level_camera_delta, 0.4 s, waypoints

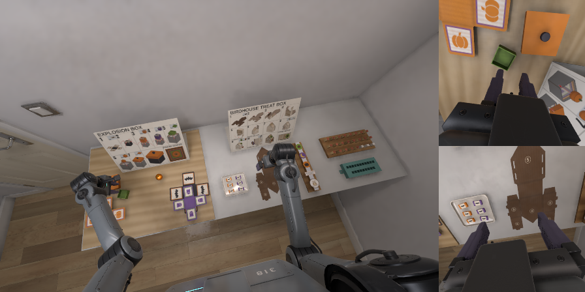R 247 787 198, 0 100 0, 98 0 20, 94. L -561 877 96, 0 100 0, -19 0 98, 32. Base. Camera 989, 0 93 36, 100 0 0

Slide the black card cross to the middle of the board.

R500500500 L594510516500546500558 B500500500
